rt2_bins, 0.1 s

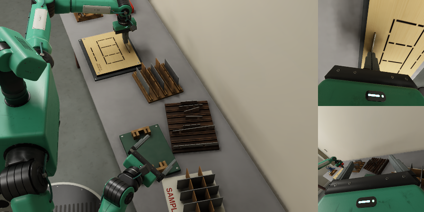R 491 -153 291, 68 72 -10, 66 -67 -33, 110. L 430 720 54, -1 2 -100, -97 -25 0, 1. Base. Camera 380 -934 1399, 9 66 -75, 99 -13 1

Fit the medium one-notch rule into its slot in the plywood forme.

0 128 128 128 128 128 128 0 128 128 128 128 128 128 255 128 128 128
